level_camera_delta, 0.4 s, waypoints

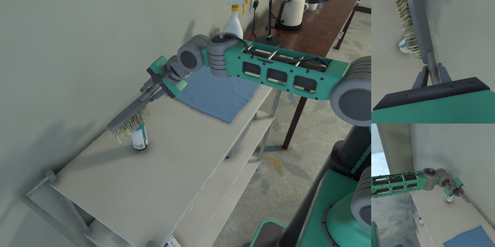R -125 581 690, -56 76 33, -65 -65 39, 30. Camera 767, -1 72 69, 100 1 0

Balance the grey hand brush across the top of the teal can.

R500500500500500500522
